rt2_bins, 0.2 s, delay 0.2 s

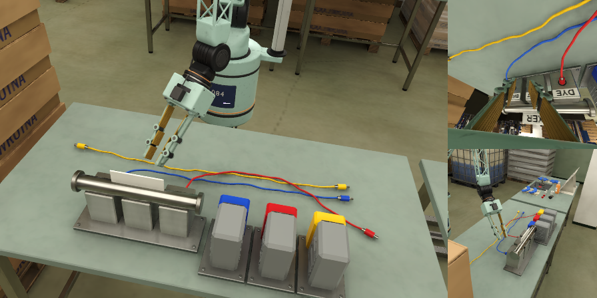R 755 -91 121, 61 -33 -72, 49 87 1, 38. Camera 1548 204 866, -76 -9 -65, -18 98 7

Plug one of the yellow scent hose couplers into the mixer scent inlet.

0 117 100 127 127 129 98 200
